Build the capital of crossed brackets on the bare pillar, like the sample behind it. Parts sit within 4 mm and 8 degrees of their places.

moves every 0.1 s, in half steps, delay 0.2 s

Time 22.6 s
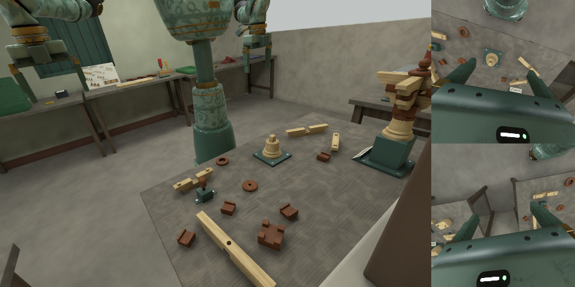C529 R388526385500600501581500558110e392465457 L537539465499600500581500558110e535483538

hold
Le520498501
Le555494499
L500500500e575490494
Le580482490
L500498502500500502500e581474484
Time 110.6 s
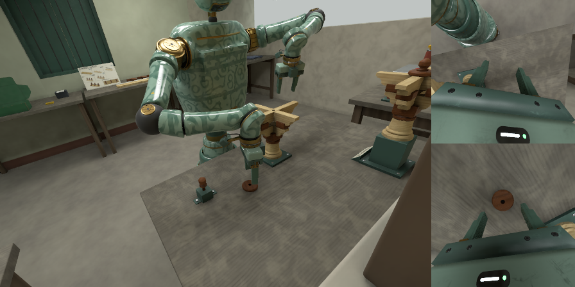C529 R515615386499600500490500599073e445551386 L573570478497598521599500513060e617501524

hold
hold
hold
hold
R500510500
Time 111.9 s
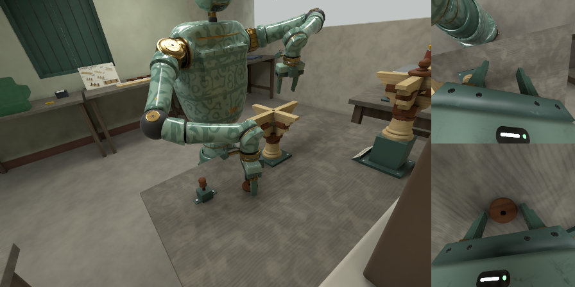C529 R515627386499600500490500600073e445556389 L573570478497598521599500513060e617501524

R498498502500500500460
R498498502500500500460
R500500500500500500460
R500500500500500500490
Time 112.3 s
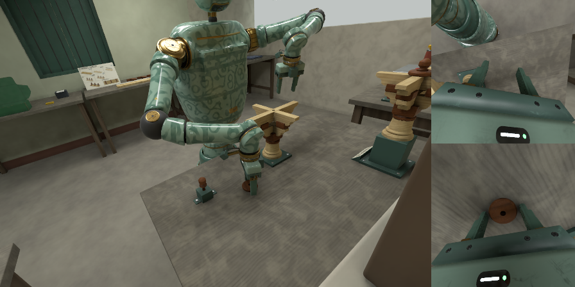C529 R515627386499600500490500600056e445556390 L573570478497598521599500513060e617501524

R500496500500500500490
R500480500500500500490
R502458500
R512430504
R522408505500502502500e517470480
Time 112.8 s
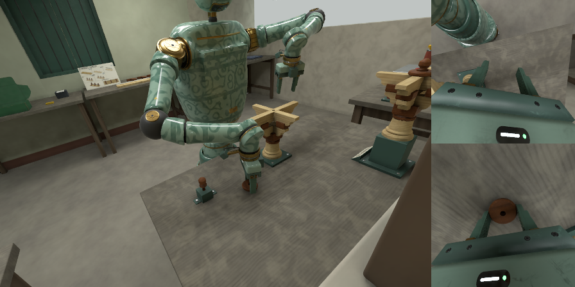C529 R515625386499600500490500600056e445555389 L573570478497598521599500513060e617501524

R533402510
R545406514
R552410519
R557414526500502500500
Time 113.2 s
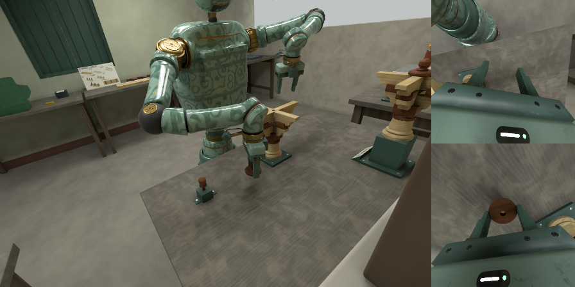C529 R520607387499600500491500600056e448549385 L573570478497598521599500513060e617501524

R560420532
R559424540
R558428550500502500500
R555432558
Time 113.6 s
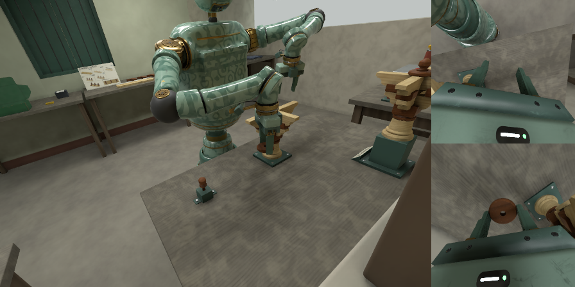C529 R532588393499600499492500600056e461540382 L573570478497598521599500513060e617501524

R547440569500502500500
R538446580e563460512
R526456590502502498500e560468518
R518470595502502498500
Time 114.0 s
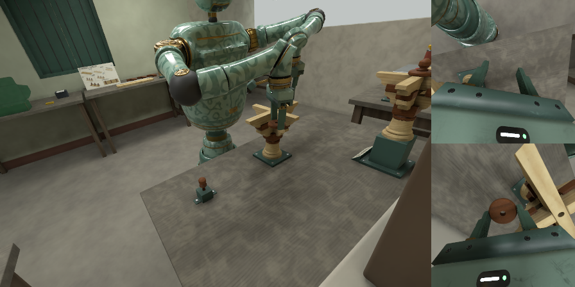C529 R544574405499600499493501600056e477528383 L573570478497598521599500513060e617501524

R509488588500502500500
R501506573500502500500
R498516546
R499520522
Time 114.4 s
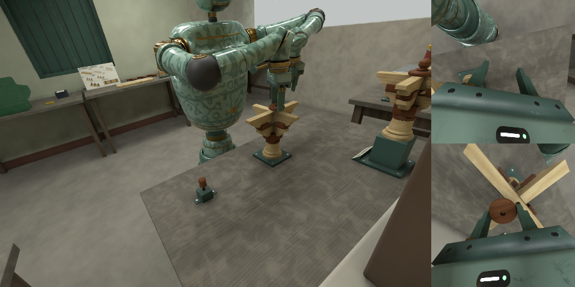C529 R548567425499600499495501600056e488522387 L573570478497598521599500513060e617501524

R499512508
hold
hold
hold
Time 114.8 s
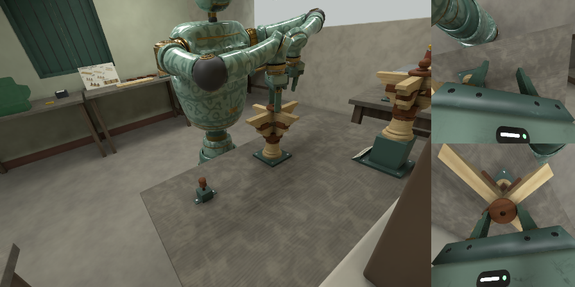C529 R548571432500600499496501600056e491524388 L573570478497598521599500513060e617501524

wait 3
R500502500
R500506500
R500508502
R500506502
hold
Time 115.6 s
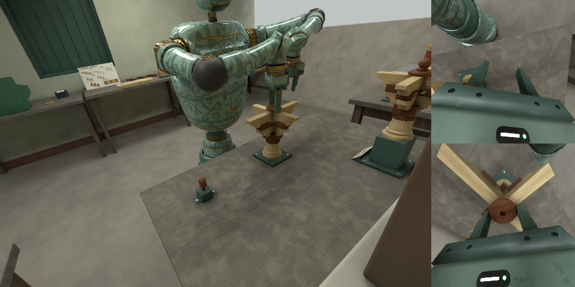C529 R548571431500600499496500600056e491524388 L573570478497598521599500513060e617501524

hold
R498500500500500500510
hold
hold
R500500500
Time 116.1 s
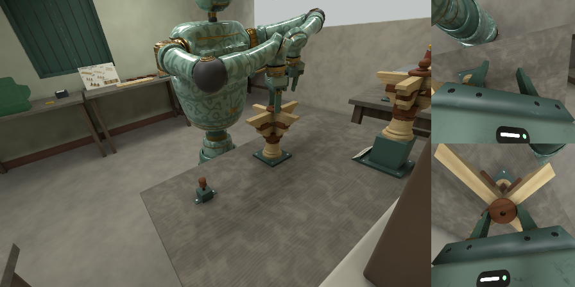C529 R548572432500600500495500600061e491525388 L573570478497598521599500513060e617501524

R498490500
R496470499500502500500
R477458493500508500500e481468487
R446456481500518500500e451464473
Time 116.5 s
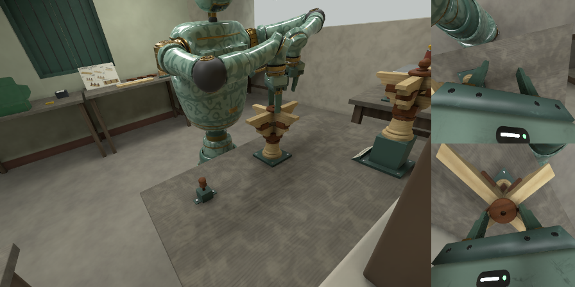C529 R548571431500600500496500600066e491524388 L573570478497598521599500513060e617501524

R420470467500526500496e424470466
R406492459500530500500e404484465
R405512457500532502492e397500470
R407524455500532502500e390512477
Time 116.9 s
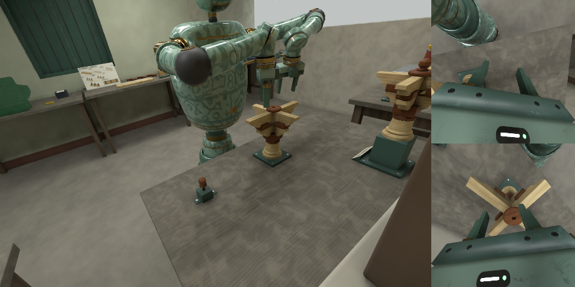C529 R535563426500600500510500599062e481517383 L573570478497598521599500513060e617501524

R412530452500532502495e389518487
R414534450500532502500
R414538450502532502494
R418542447500530500500
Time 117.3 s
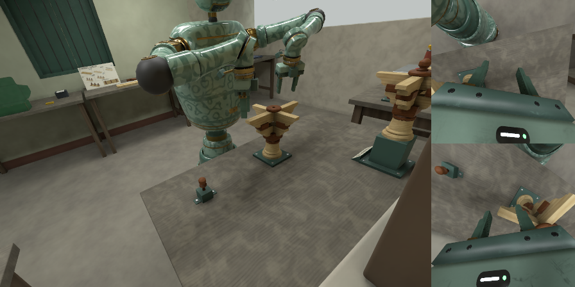C529 R516569415500600499534501594051e458519378 L573570478497598521599500513060e617501525

R422544445500530500497
R425544444500530502500
R427546442500528502500
R431548441500528500500
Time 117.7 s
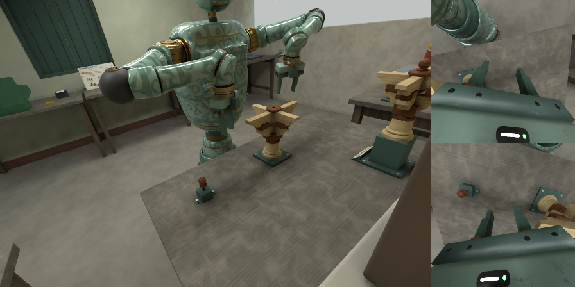C529 R498578403500600500555500584042e432523380 L573570478497598521599500513060e617501524

R433548439500528500500
R438550437498528500500
R443550440498526500500
R452546447498522500500
